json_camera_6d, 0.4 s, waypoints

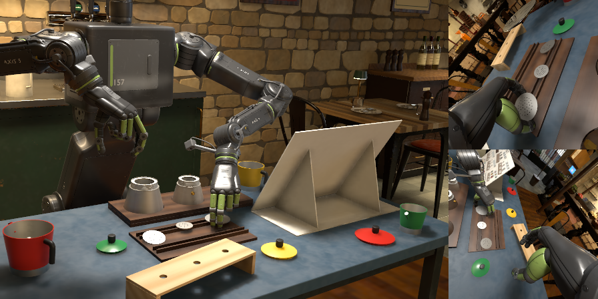R -225 -2 1185, -6 97 25, 100 6 -1, 55, tips 15 11 125, 24 82 125, 7 82 125, -10 40 66, -22 39 60. L -18 176 1455, -5 97 24, 4 -23 97, 63, tips 15 -8 124, 24 -86 125, 6 -86 125, -10 -40 63, -21 -39 57. Base. Camera 567, 6 -96 -26
{"right": {"position": [-0.225, -0.002, 1.185], "rotation": [0.029, -0.252, 0.967, 0.998, 0.062, -0.014], "gripper": 0.055, "thumb": [0.015, 0.011, 0.125], "index": [0.024, 0.082, 0.125], "middle": [0.007, 0.082, 0.125], "ring": [-0.010, 0.040, 0.066], "little": [-0.022, 0.039, 0.060]}, "left": {"position": [-0.018, 0.176, 1.455], "rotation": [-0.998, -0.060, 0.023, 0.036, -0.234, 0.972], "gripper": 0.063, "thumb": [0.015, -0.008, 0.124], "index": [0.024, -0.086, 0.125], "middle": [0.006, -0.086, 0.125], "ring": [-0.010, -0.040, 0.063], "little": [-0.021, -0.039, 0.057]}, "base": [0.000, 0.000, 0.000]}

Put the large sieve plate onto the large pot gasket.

{"right": {"position": [-0.226, -0.003, 1.185], "rotation": [0.031, -0.248, 0.968, 0.998, 0.064, -0.016], "gripper": 0.055, "thumb": [0.015, 0.011, 0.125], "index": [0.024, 0.081, 0.125], "middle": [0.006, 0.082, 0.125], "ring": [-0.010, 0.040, 0.067], "little": [-0.021, 0.039, 0.060]}, "left": {"position": [-0.023, 0.160, 1.453], "rotation": [-0.997, -0.067, 0.048, 0.063, -0.233, 0.970], "gripper": 0.048, "thumb": [0.015, -0.011, 0.124], "index": [0.024, -0.085, 0.125], "middle": [0.006, -0.085, 0.125], "ring": [-0.010, -0.040, 0.063], "little": [-0.021, -0.039, 0.056]}, "base": [0.000, 0.000, 0.000]}
